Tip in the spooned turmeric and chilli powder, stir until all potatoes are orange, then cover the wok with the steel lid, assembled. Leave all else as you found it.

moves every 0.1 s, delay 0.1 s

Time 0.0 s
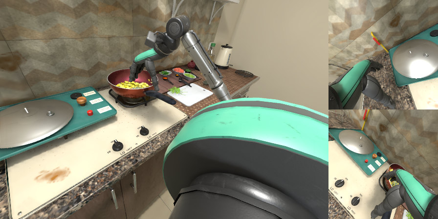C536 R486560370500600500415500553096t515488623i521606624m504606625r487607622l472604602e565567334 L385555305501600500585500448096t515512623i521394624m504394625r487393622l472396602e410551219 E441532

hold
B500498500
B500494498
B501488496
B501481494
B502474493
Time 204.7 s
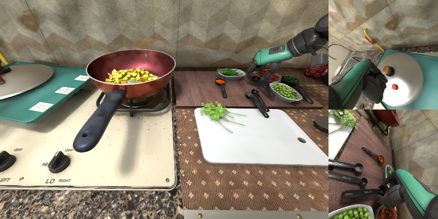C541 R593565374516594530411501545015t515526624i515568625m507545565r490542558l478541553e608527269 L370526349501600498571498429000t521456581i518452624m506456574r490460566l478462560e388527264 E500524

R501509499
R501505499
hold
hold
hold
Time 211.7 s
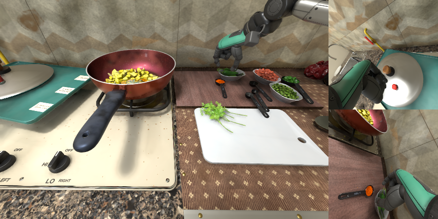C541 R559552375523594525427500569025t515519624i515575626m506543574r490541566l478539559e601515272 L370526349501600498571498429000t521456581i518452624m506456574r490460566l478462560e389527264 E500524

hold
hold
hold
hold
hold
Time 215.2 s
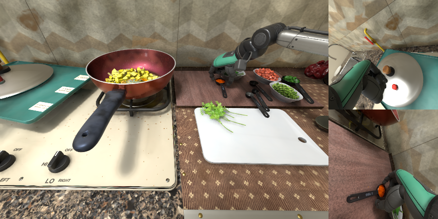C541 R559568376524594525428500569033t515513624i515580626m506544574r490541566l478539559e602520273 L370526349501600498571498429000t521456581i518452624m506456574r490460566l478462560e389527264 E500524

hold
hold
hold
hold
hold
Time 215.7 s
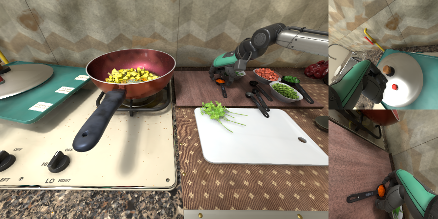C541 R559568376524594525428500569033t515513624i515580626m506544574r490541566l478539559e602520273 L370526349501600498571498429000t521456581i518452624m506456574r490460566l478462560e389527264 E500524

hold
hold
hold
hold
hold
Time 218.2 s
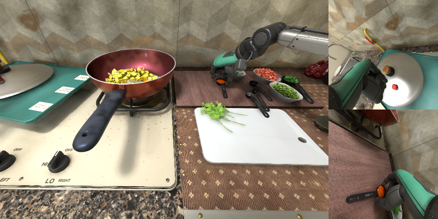C541 R559568376524594525428500569023t515520625i515571626m506544574r490541566l478539559e602520273 L370526349501600498571498429000t521456581i518452624m506456574r490460566l478462560e389527264 E500524

Rt501509498i501492498m500500497r500500497
Rm500500497r500500497l500500498
Rm500500497r500500497l500500498
Rt500508499m500500497l500501498
Rm500500497r500501497l501501498
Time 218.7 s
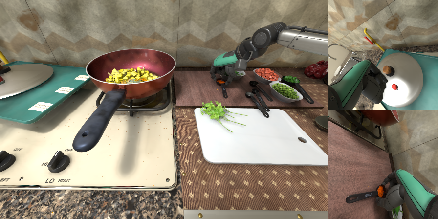C541 R559568376524594525428500569022t515520624i515570625m506544569r490541561l479540555e602520273 L370526349501600498571498429000t521456581i518452624m506456574r490460566l478462560e389527264 E500524

hold
Rm500500497r500501498l500501498
hold
hold
R500493499
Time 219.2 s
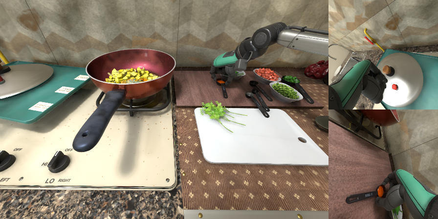C541 R559568376524594525428500569022t515520624i515570625m506544565r490542558l478541552e602520273 L370526349501600498571498429000t521456581i518452624m506456574r490460566l478462560e389527264 E500524

R500486499
R500479500
R499478500
R499480500
R500484500
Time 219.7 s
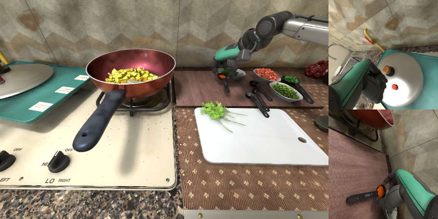C541 R558561376524594525428500569022t515520624i515570625m506544564r490542558l478541552e602518273 L370526349501600498571498429000t521456581i518452624m506456574r490460566l478462560e389527264 E500524

R501490500
hold
hold
hold
hold
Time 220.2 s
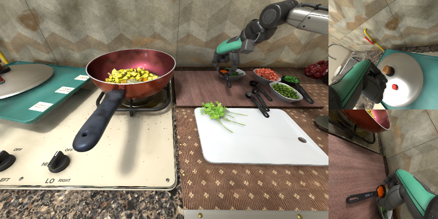C541 R558557376524594525428500569022t515520624i515570625m506544564r490542558l478541552e601517273 L370526349501600498571498429000t521456581i518452624m506456574r490460566l478462560e389527264 E500524

hold
hold
hold
hold
hold
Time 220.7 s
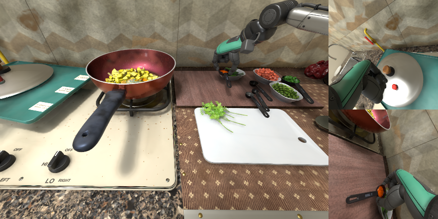C541 R558557376524594525428500569022t515520624i515570625m506544564r490542558l478541552e601517273 L370526349501600498571498429000t521456581i518452624m506456574r490460566l478462560e389527264 E500524

hold
hold
hold
hold
R500498499
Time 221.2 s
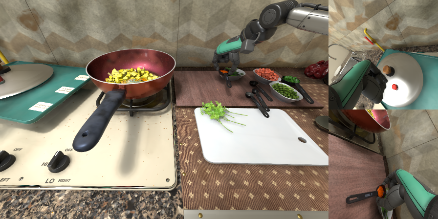C541 R558557376524594525428500569022t515520624i515570625m506544564r490542558l478541552e601517273 L370526349501600498571498429000t521456581i518452624m506456574r490460566l478462560e389527264 E500524

R500492499499501500500
R500483500e496491500
R499473500500502500500e494487501
R497467499500503499500e492484500
R490464496500504500500
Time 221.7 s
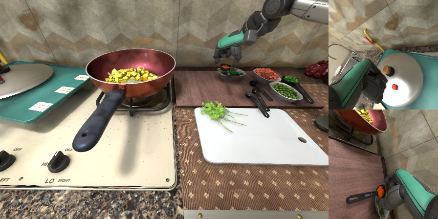C541 R558551376524594524429500571022t515520624i515570625m506544564r490542558l478541552e600514273 L370526349501600498571498429000t521456581i518452624m506456574r490460566l478462560e389527264 E500524

R481465493500505500500
R470471489500506500500
R462475487499506500500
R457479485499506501500e481481503
R455481485499507501500
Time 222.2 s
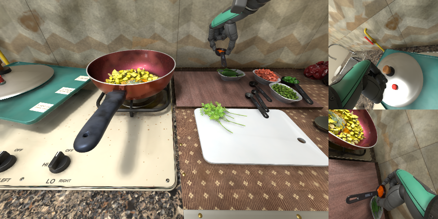C541 R547535372526594521436500577022t515520624i515570625m506544564r490542558l478541552e594506274 L370527349501600498571498429000t521456581i518452624m506456574r490460566l478462560e388527264 E500524

R455483484500507500500
R454482484499506501500
R455484485499506502500e472484504
R456485487498507504500e470484503
R457487490497508506500
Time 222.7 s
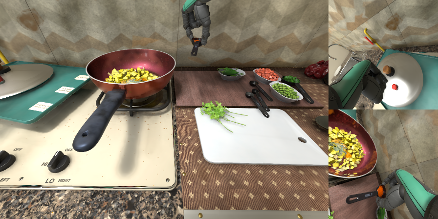C541 R523525364526595517445500584022t515520624i515570625m506544564r490542558l478541552e581497276 L370526349501600498571498429000t521456581i518452624m506456574r490460566l478462560e389527264 E500524

R457488492496508509500
R458492495495508512500
R460495497494508515500
R461496499493508517500
R462497500493508518500e477503506
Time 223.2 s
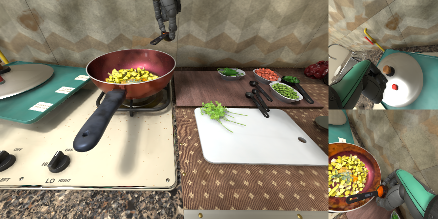C541 R501521360510599506458499591022t515520624i515570625m506544564r490542558l478541552e566494279 L370526349501600498571498429000t521456581i518452624m506456574r490460566l478462560e389527264 E500524

R462497500493509518500
R463498500493509519500
R470498500492507521500
R480498501492505523500
R492499501492502525500
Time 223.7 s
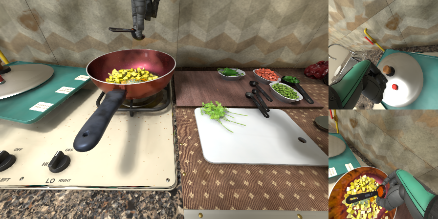C541 R481519359477597493472500596022t515520624i515570625m506544564r490542558l478541552e557498282 L370526349501600498571498429000t521456581i518452624m506456574r490460566l478462560e389527264 E500524

R500500501493500527500
R504499501493500528500e535522505
R504500501492500528500
R502500500492500528500
R502501500492500528500
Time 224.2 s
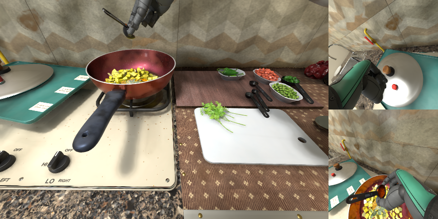C541 R477518360436574482474500596022t515520624i515570625m506544564r490542558l478541552e570508285 L370526349501600498571498429000t521456581i518452624m506456574r490460566l478462560e388527264 E500524

R502501500493500527500
R502501501493500527500
R501501500493500528500e514537501
R500502500492500528500
R499503500492500527500
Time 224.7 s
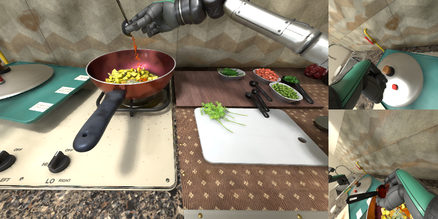C541 R477518360409533475474500597022t515520624i515570625m506544564r490542558l478541552e581526286 L370526349501600498571498429000t521456581i518452624m506456574r490460566l478462560e389527264 E500524

R499502500493500525500
R499502500495500522500
R499501499496500518500
R499501500497500513500
R499500499497500508500
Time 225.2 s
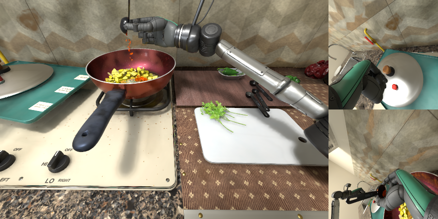C541 R476517360404491474474500597022t515520624i515570625m506544564r490542558l478541552e580547286 L370526349501600498571498429000t521456581i518452624m506456574r490460566l478462560e389527264 E500524

R500500500499500504500
R500499499
hold
hold
hold
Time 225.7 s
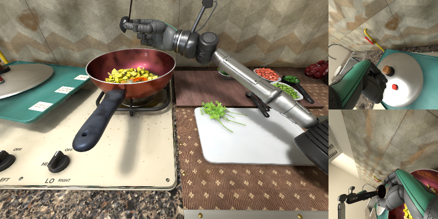C541 R476517360405483475474500597022t515520624i515570625m506544564r490542558l478541552e579551285 L370526349501600498571498429000t521456581i518452624m506456574r490460566l478462560e389527264 E500524

hold
hold
hold
hold
hold
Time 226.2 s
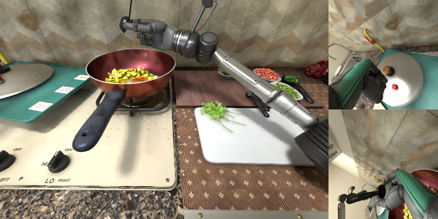C541 R476517360405483475474500597022t515520624i515570625m506544564r490542558l478541552e579551285 L370526349501600498571498429000t521456581i518452624m506456574r490460566l478462560e389527264 E500524

R500499499500500497500
R500499499501500493500
R501498499503500488500
R501499500505500484500
R501498499506500479500e506459502
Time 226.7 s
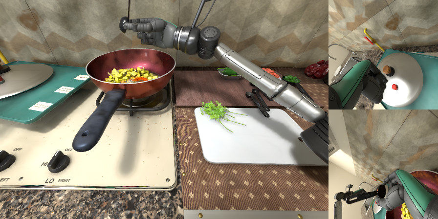C541 R476517359404492474474501597022t515520624i515570625m506544564r490542558l478541552e580546286 L370526349501600498571498429000t521456581i518452624m506456574r490460566l478462560e389527264 E500524

R501497499507500474500
R501496499509500468500
R499497499510500464500
R499497499511500461500e479443497
R498497498511500458500
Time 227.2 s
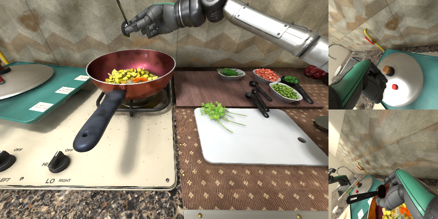C541 R477518360412541476474500596022t515520624i515570625m506544564r490542558l478541552e580523286 L370526349501600498571498429000t521456581i518452624m506456574r490460566l478462560e388527264 E500524

R497497498512500457500
R497498498512500458500
R505500498512498460500
R516501498512496463500e472475490
R534502498512492468500e497481490
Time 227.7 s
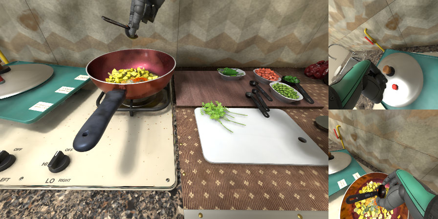C541 R479519359464593490473500596022t515520624i515570625m506544564r490542558l478541552e561500283 L370526349501600498571498429000t521456581i518452624m506456574r490460566l478462560e389527264 E500524

R549502498512488471500e519486490
R558505500511487474500e531492491
R558506502510487477500e534493490
R556511505508488481500
R556513508506489486500
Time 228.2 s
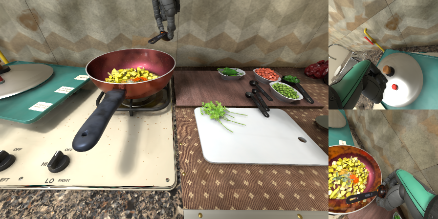C541 R505521360514599509455498589022t515520624i515570625m506544564r490542558l478541552e569493278 L370526349501600498571498429000t521456581i518452624m506456574r490460566l478462560e389527264 E500524

R556519512504489491500
R556521516502490496500
R555523518501490498500e533521495
R554523518501490499500e528519495
R552524518501491499500e524520495
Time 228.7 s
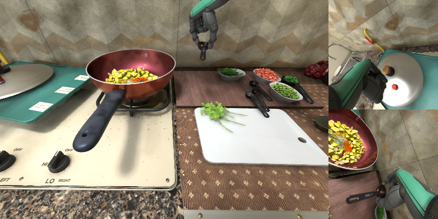C541 R534531367525595520439500579022t515520624i515570625m506544564r490542558l478541552e589501275 L370526349501600498571498429000t521456581i518452624m506456574r490460566l478462560e389527264 E500524

R549526517501492500500e521522496
R540532513501493500500e518521497
R529537509501495500500
R516541505500497499500
R506542502
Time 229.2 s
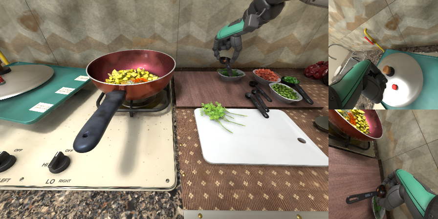C541 R557547375523594524428500570022t515520624i515570625m506544564r490542558l478541552e599512273 L370526349501600498571498429000t521456581i518452624m506456574r490460566l478462560e388527263 E500524

R500537500
R499531499
R500522499
R500515499e502504499
R500511500t502508499i501493499m500501500r500501499e501501499
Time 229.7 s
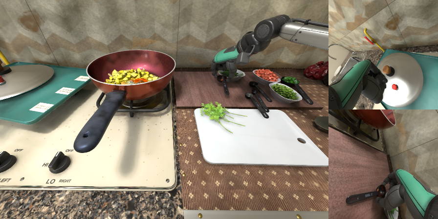C541 R559565376524594524428501569022t515520624i515570625m506544564r490542558l478541552e602520273 L370527349501600498571498429000t521456581i518452624m506456574r490460566l478462560e389527264 E500524

R499509500e501502499
R499506500e500501500
hold
Rt500508499
Rt499507498i500494499
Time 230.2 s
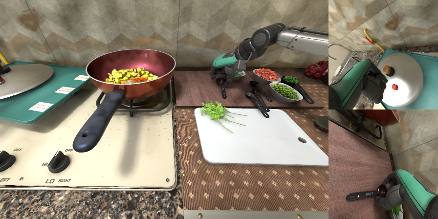C541 R558568375524594524428500569018t517523624i516568625m506545564r490543557l478541552e602520273 L370526349501600498571498429000t521456581i518452624m506456574r490460566l478462560e389527263 E500524

Rt499506499
hold
Ri500494499
Ri501494499
Rt500506499
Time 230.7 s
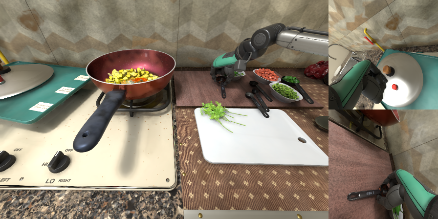C541 R558569375524594524428500569015t516526624i515567625m506545564r490543557l478541552e602520273 L370526349501600498571498429000t521456581i518452624m506456574r490460566l478462560e389527264 E500524

hold
hold
hold
hold
hold
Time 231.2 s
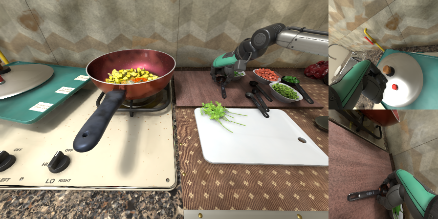C541 R558568375524594524428500569015t516526624i515567625m506545564r490543557l478541552e602520273 L370526349501600498571498429000t521456581i518452624m506456574r490460566l478462560e389527264 E500524

hold
R501500500t500503499i500496499
R501501500t500501500i500499500
R500502499t500499500i500501500
Rt500499500i500502500
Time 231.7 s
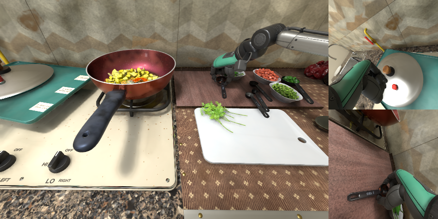C541 R559569376524594524428500569016t516525624i515567625m506545564r490543557l478541552e602520273 L370526349501600498571498429000t521456581i518452624m506456574r490460566l478462560e389527264 E500524

R500501500t500498500i500502500
Rt500497500i500503500
Rt500493500i500508500m500499503r500500502l500499502
Rt500491500i500510500m500499506
Rm500499507r500497504l501497503
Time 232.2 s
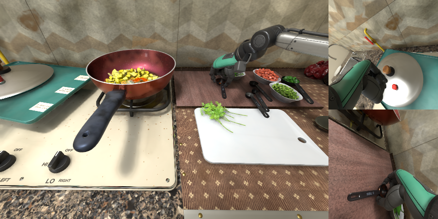C541 R559569376524594524428501569022t515521624i515572625m506544565r490543558l478541553e602520273 L370526349501600498571498429000t521456581i518452624m506456574r490460566l478462560e389527264 E500524

Rm500500506r500498504l501498503
Rl501498503
Rr500500502l500500502
Rm500500501r500500502
Rr500500502l500500501
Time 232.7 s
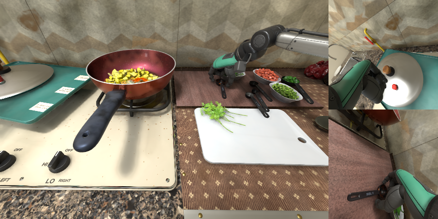C541 R558569376524594524428500569032t515514624i515580625m506544573r490540563l479538557e602520273 L370526349501600498571498429000t521456581i518452624m506456574r490460566l478462560e389527264 E500524

R500498499r500500502l500500501
R500492499r500500502
R500484499l500501501
R500474500
R500467499
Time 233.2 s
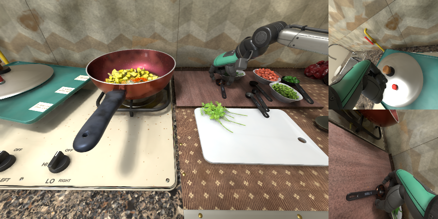C541 R558566375524594524428500569033t515514624i515580625m506543574r490540566l478538559e602519273 L370526349501600498571498429000t521456581i518452624m506456574r490460566l478462560e389527264 E500524

R506462496500501501500
R514462492499503502500e506487491
R529471484498507504500e516490480
R542482475498511506500e526496473
R551491470497513507500
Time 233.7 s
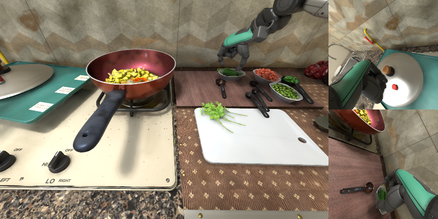C541 R564549372522595522431499572033t515514624i515580625m506543574r490540566l478539559e604514269 L370526349501600498571498429000t521456581i518452624m506456574r490460566l478462560e389527264 E500524

R554494469497513508500
R554496469496513508500
R553496469496514508500
R553496469496514507500
R553497469496513507500e516510467
